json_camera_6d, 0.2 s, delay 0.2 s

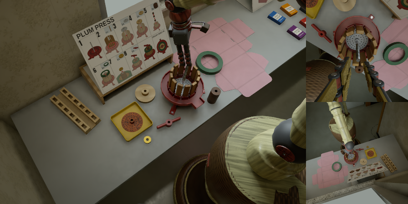R 135 -177 957, 21 50 84, 24 -86 46, 29. Base. Camera 1831, 2 -47 -88
{"arm": {"position": [0.135, -0.177, 0.957], "rotation": [-0.948, -0.099, 0.303, 0.236, -0.857, 0.457], "gripper": 0.029}, "base": [0.000, 0.000, 0.000]}

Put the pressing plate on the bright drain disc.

{"arm": {"position": [0.051, -0.174, 0.960], "rotation": [-0.894, -0.291, 0.341, 0.424, -0.797, 0.430], "gripper": 0.054}, "base": [0.000, 0.000, 0.000]}
